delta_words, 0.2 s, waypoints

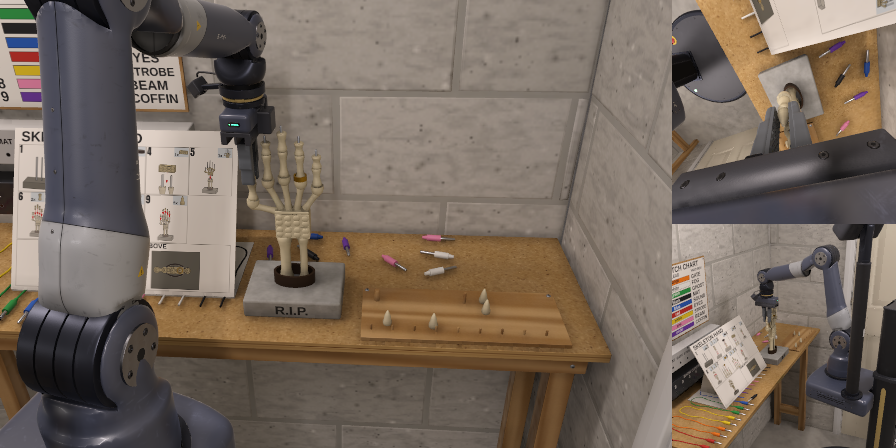R -144 429 908, 0 100 0, 15 0 99, 14. Base. Camera 674, 0 50 87, 100 1 0

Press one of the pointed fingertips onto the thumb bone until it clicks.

R down 5 tipaway 0 close 14 B500500500
